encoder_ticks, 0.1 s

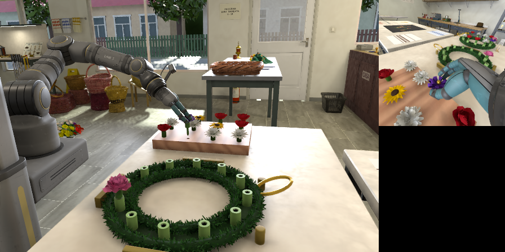R joints -11 62 -90 121 40 28 86, 172 -446 74, 19 -60 -78, -95 -31 0, 38, tips 13 13 104, 18 63 105, 3 64 105. Torso joints 521. Base. Camera -664 -597 317, 94 16 -31, 16 -99 -3
1924,2757,1023,3423,2501,2366,3029,38,13,13,104,18,63,105,3,64,105,521,0,0,2048

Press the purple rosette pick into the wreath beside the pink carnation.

1919,2779,914,3395,2451,2497,3066,23,13,21,103,18,60,104,3,60,104,521,0,0,2048
